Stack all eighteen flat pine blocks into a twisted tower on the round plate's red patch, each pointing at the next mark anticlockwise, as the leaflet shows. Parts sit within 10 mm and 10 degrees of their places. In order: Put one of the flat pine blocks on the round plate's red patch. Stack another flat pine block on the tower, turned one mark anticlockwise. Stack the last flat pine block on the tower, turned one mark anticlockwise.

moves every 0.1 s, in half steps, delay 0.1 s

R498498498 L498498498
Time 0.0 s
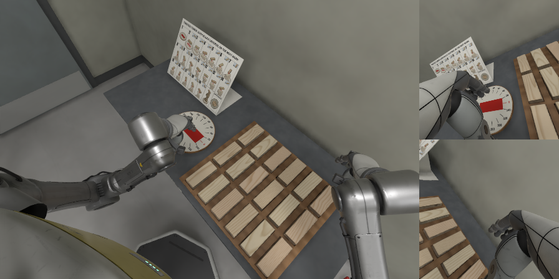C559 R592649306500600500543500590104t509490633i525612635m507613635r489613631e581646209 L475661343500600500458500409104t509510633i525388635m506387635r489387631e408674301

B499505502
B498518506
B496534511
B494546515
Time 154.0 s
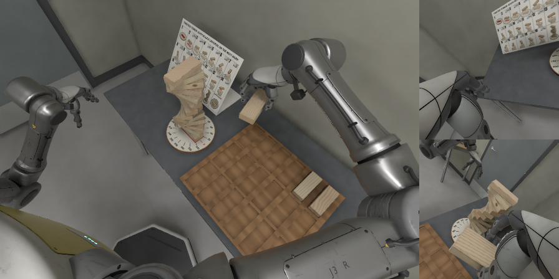C559 R529625361500600500415500552045t513519634i526580636m507580636r489546560e570582268 L382661374500600499489499401104t509510633i525388635m506387635r489387631e340671301

R410436542500490502500t501517497e465480574
R408444542500490502500t501516497e461484577
R407448544502490500500t501515498e455480581
R405456546502490500500t501515498i499493499e449482579
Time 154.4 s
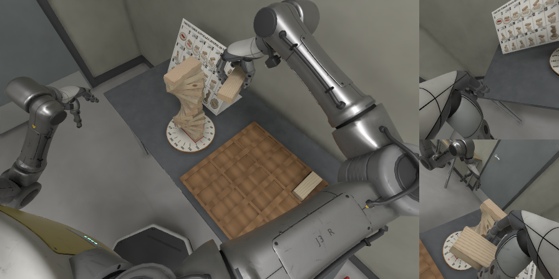C559 R511613371500600500411500546045t513519634i526580636m507581636r489546560e562578283 L382661374500600499490499401104t509510633i525388635m506387635r489387631e340671301

R401464548502490500500t501515498e441488582
R399478548500490500500t501514497m500493498e433492584
R401486550500490500500t501514497e429492581
R411500546502492502500t501514498e436500566
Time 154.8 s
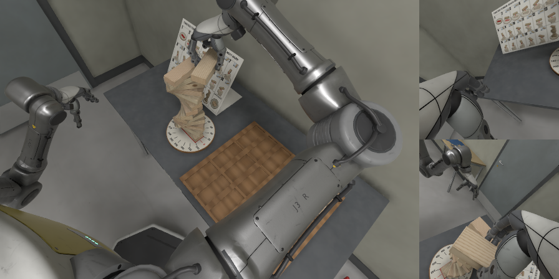C559 R490607381500600499408500539045t513519634i525580636m507580636r489546560e549575300 L382661374500600499490499401104t509510633i525388635m506387635r489387631e340672302

R422510537504492502500t501516498m499492498
R445514525t501518497i499492498m499491498
R467510516502498500500t501518497
R484504507t501516497m500492498
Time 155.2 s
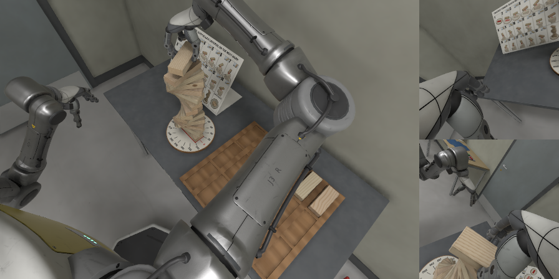C559 R475609389500600500406500535045t513519634i525580635m507580636r489546560e540576308 L382661374501600499489499401104t509510633i525388635m506387635r489387631e340671301

Rt501516497
Rt501517497
Rt501518497m500491498
Rt501518497
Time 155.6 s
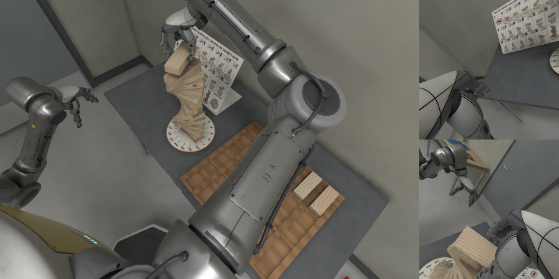C559 R474609390500600500406500534045t513519634i525580635m507580636r489546560e540576309 L382661374501600499489499401104t509510633i525388635m506387635r489387631e340671301

Rt501518497
R502500496t501517497
R504500494t501517497
Rt501517497
Rt501517497
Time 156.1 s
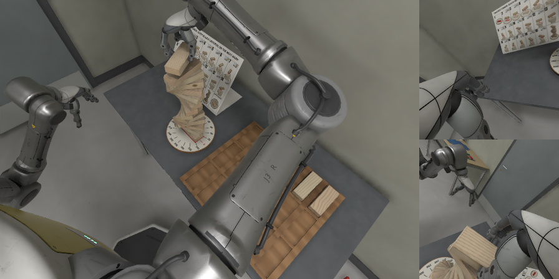C559 R474610390500600500406500534045t513519634i525580635m507580636r489546560e540576309 L382661374501600499489499401104t509510633i525388635m506387635r489387631e340671301

Rt501517497
Rt501517497
R500504498t501517497
R500518498t501517497
R500526496t501517497
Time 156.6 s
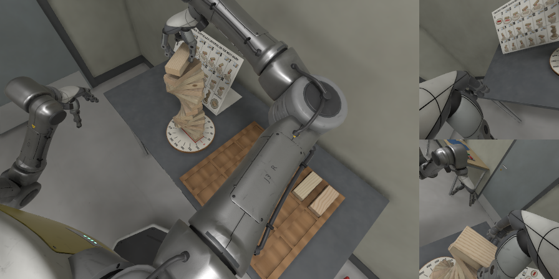C559 R474611390499600500406499534045t513519634i525580635m507580636r489546560e540577309 L382661374501600499489499401104t509510633i525388635m506387635r489387631e340671301

R502526496t501517497
R502518496t500509499i500496500m500496499
R500510496t500501500i500499500m500499500
R500504498t500499500i500501500m500501500
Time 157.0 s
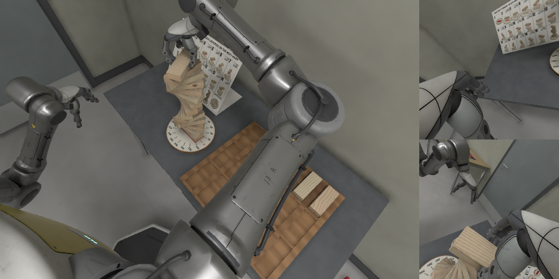C559 R475616390499600500406499534046t513518634i526581636m507581636r489546560e541580308 L382661374501600499489499401104t509510633i525388635m506387635r489387631e340671301

R500502498
Rt500499500i500501500m500501500
Ri500501500m500501500
Rt499496500i500505500m500505500r500500501
Rt499494500i500508500m500508500r500498505
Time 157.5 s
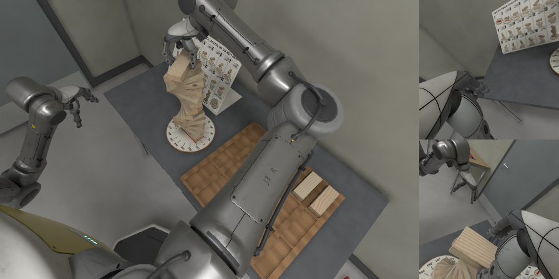C559 R475616390499600500406500534052t513516634i526583635m507584636r489546560e540580308 L382661374501600499489499401104t509510633i525388635m506387635r489387631e340671301

Rt499496500r500499506
Rm500503499r500499506
Rr500499506
hold
